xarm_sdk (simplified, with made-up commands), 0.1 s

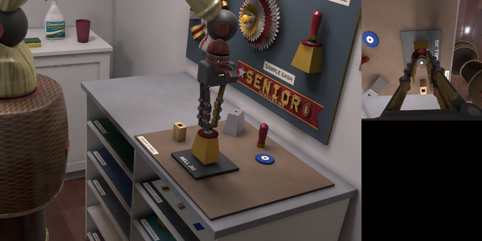R 616 -90 149, 0 0 -100, -91 -42 0, 22. Base. Camera 401 -1279 714, 10 90 -43, 99 -7 9
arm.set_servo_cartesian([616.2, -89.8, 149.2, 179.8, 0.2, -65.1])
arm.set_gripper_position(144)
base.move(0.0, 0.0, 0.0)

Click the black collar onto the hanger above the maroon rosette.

arm.set_servo_cartesian([616.9, -90.4, 140.6, 179.9, 0.2, -65.1])
arm.set_gripper_position(0)
base.move(0.1, 0.0, 0.0)
